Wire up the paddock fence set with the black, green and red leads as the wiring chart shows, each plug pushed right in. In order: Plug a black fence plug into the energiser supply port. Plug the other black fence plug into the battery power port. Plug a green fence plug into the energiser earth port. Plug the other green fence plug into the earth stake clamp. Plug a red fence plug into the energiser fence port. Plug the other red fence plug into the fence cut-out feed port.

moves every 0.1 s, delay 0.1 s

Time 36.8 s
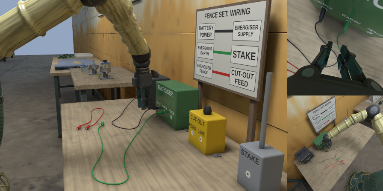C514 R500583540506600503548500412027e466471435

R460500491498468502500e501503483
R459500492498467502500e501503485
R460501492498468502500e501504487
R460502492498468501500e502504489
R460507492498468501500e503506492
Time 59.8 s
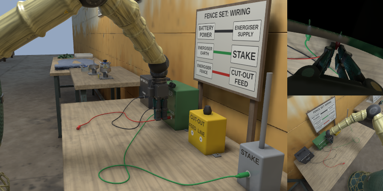C514 R519592524505600501529500404012e466472434

R508498502
R509498502
hold
R503499501
R500500500
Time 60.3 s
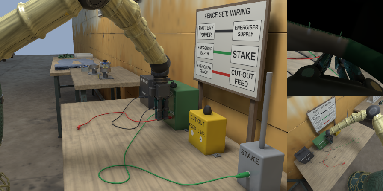C514 R521592525505600502530500404012e467474433

R499500500
hold
hold
R500499500500500500515
hold
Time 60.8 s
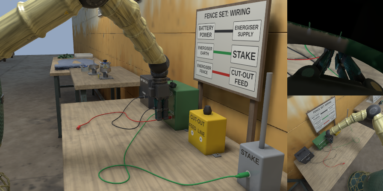C514 R520592525506600502529500404012e466473433

hold
R499500500
R497497500
R494491499
R485484498500503500500
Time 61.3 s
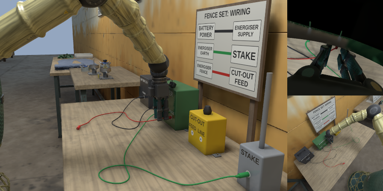C514 R520591525506600502529500404027e466472433

R472478498500507500500e486477494
R460480500499513501500e482472498
R453488503499521501500e479469508
R450496505500527501500e477469516
R449498505500530502500e475469520
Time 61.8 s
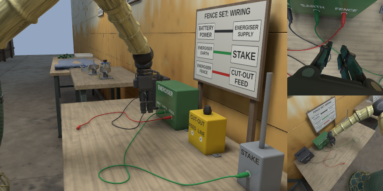C514 R501583524506600500505500400027e458460432

R449499505500531502500e474471523
R450500505500531502500e473472525
R450500505500531502500e471473526
R450499505500531501500e469474527
R450499505501531501500
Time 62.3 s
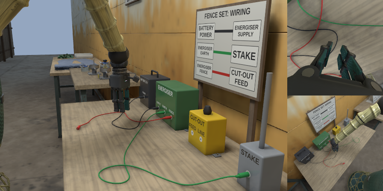C514 R474583527503600498449500414027e443443445

R450499506501531502500
R450500506501531502500e464478529
R450502506501531501500e462480529
R450506505501530501500e462484532
R450513505501530501500e463489537
